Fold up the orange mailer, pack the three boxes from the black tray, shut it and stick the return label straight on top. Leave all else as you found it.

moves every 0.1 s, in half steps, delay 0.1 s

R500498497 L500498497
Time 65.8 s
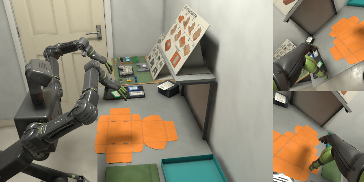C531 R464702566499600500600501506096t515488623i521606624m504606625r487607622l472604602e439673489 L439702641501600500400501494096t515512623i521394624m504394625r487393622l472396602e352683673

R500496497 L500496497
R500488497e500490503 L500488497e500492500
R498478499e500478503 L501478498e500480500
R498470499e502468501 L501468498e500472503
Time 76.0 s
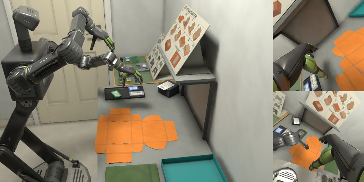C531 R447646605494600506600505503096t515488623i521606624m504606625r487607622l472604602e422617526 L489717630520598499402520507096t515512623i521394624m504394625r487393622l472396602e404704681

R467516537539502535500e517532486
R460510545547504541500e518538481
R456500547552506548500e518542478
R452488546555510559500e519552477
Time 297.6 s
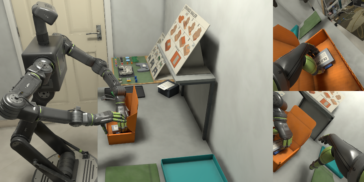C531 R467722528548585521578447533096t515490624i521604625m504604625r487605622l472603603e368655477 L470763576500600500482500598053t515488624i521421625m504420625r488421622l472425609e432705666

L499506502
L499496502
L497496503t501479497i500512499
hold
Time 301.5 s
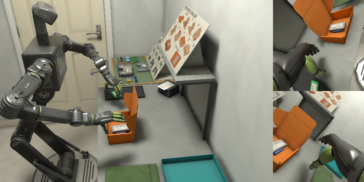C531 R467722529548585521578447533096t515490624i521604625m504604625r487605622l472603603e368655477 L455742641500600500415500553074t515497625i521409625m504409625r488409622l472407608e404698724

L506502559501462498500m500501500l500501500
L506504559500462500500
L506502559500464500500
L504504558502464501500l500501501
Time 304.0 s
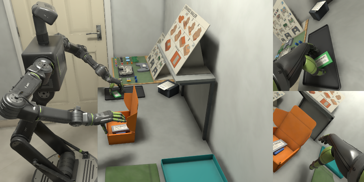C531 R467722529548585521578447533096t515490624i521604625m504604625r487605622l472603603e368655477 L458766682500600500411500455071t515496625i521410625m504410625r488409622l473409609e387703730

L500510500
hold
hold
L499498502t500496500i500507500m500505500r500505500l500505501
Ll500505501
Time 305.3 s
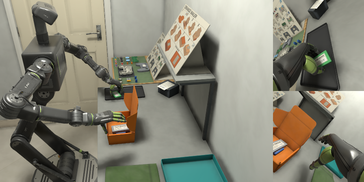C531 R467722529548585521578447534096t515490624i521604625m504604625r487605622l472603603e368655477 L458768682501600500411500455049t515487625i521424625m504423625r488422622l473412610e387703729

Lm500502500r500505500
Lt500493500i500503500r500505500
Lt500484498i499507499m500501499r500503500
Lt501480497i499509499m500503499r500503499
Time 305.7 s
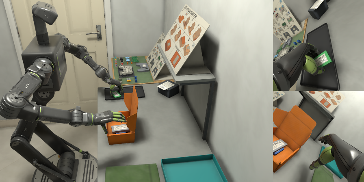C531 R467722529548585521578447534096t515490624i521604625m504604625r487605622l472603603e368655477 L458768682501600500411500455048t515489625i521424625m504426625r488427622l473410609e387703729

Lt500482497m500504499r500504499
Lt500482497i500510498m500506498
Lt499483497i500511498
hold
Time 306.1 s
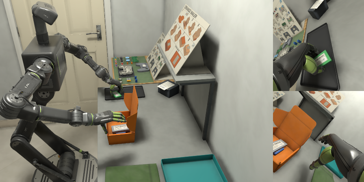C531 R467722529548585521578447533096t515490624i521604625m504604625r487605622l472603603e368655477 L458768682501600500411500455045t516485624i521425625m504425625r487427622l473410609e387703729

Lm500505499
L499496502
L499490502
L499482502
L499474502
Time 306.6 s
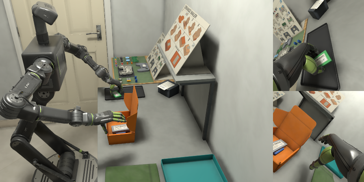C531 R467722529548585521578447533096t515490624i521604625m504604625r487605622l472603603e368655477 L458767682501600500411500455045t516486624i521426625m504426625r487427622l473410609e387703729

L499464502
L497456497
L496456492
L495472493
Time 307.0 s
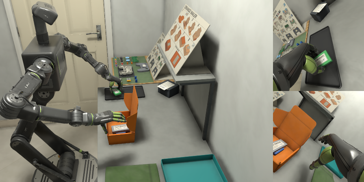C531 R467722529548585521578447534096t515490624i521604625m504604625r487605622l472603603e368655477 L458760682501600500411501455045t516486624i521426625m503426625r487427622l473410609e387700731

L498490499502500501500
L499498502
hold
Lt498482497m501505499
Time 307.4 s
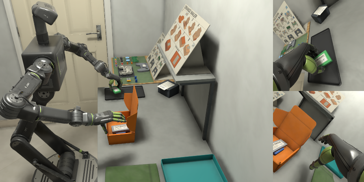C531 R467722529548585521578447533096t515490624i521604625m504604625r487605622l472603603e368655477 L457757681500600500411500455045t516486624i521426625m503426625r487427622l473410609e388700731

hold
L499490489500508500500
L497478469498522499500
L496470455498532499500
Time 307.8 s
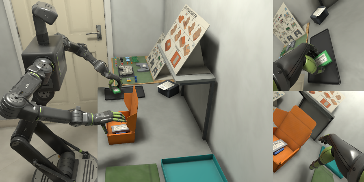C531 R467722529548585521578447534096t515490624i521604625m504604625r487605622l472603603e368655477 L457755679500600500409500460045t515486624i521426625m504426625r487427622l473410609e388700731

L494468451500536500500
L494468448500536500500
L494472448500536500500e521492497
L495476447500536500500
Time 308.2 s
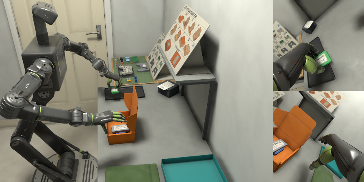C531 R467722529548585521578447533096t515490624i521604625m504604625r487605622l472603603e368655477 L456749668501600500401501486045t515486624i521426625m504426625r487427622l473410609e391699731

L494480448499536502500
L492482447497536500500
L493486445498536499500
L493490445500536500500
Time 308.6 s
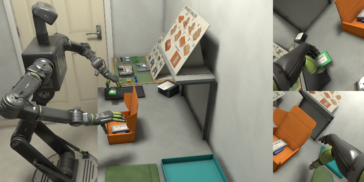C531 R467722529548585521578447533096t515490624i521604625m504604625r487605622l472603603e368655477 L455745656500600500401500513045t515486624i521426625m504426625r487427622l473410609e396698729

L495490444500536500500
L493492445498536499500
L493492445498536499500
L493490445499534502500
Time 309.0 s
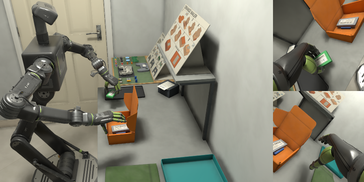C531 R467722529548585521578447533096t515490624i521604625m504604625r487605622l472603603e368655477 L454743643501600500408500540045t515486624i521426625m504426625r487427622l473410609e401700725

L493490442499534502500e537498476
L494492441498536499500
L498492436498536499500
L503492427500536500500
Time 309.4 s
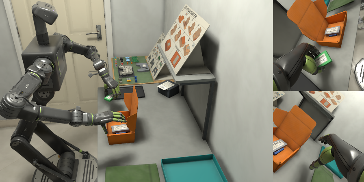C531 R467722529548585521578447533096t515490624i521604625m504604625r487605622l472603603e368655477 L453742631501600500421500561045t515486624i521426625m504426625r487427622l473410609e409700719

L507494415500536500500
L514496408498534499500
L516498405498534499500
L519496404500532500500
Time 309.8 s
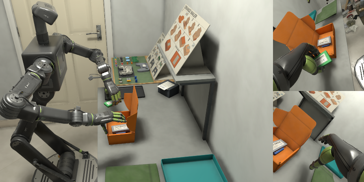C531 R467722529548585521578447533096t515490624i521604625m504604625r487605622l472603603e368655477 L456741610500600501443500582045t515486624i521426625m504426625r487427622l473410609e421702706

L520496400500532500500e552486411
L523500403498532499500e545484410
L525506404497534500500
L532526420497530500500
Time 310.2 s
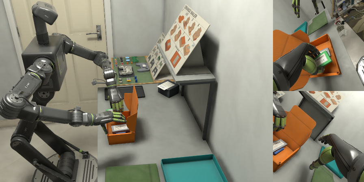C531 R467722528548585521578447533096t515490624i521604625m504604625r487605622l472603603e368655477 L461742588500600501465499594045t515486624i521426625m504426625r487427622l473410609e432699686

L543554445497524497500
L537566471498516499500
L516558493498506499500
L503544503
